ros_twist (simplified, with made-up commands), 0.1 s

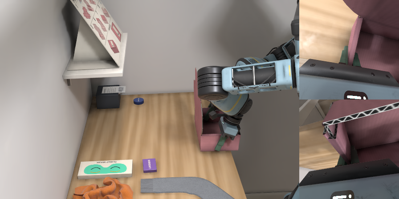R 464 -167 812, 45 18 -88, -37 93 0, 11. L 365 41 800, 36 13 -92, 35 -94 0, 8. Base. Camera 79 1449 1716, 34 -83 -44, -93 -35 -5

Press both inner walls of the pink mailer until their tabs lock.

right_twist: {linear: {x: -0.001, y: 0.002, z: 0.003}, angular: {x: 0.00, y: 0.00, z: 0.00}}
right_gripper: {position: 0.000}
left_twist: {linear: {x: 0.000, y: 0.000, z: 0.000}, angular: {x: 0.00, y: 0.00, z: 0.00}}
left_gripper: {position: 0.000}
cmd_vel: {linear: {x: 0.000, y: 0.000}, angular: {z: 0.00}}
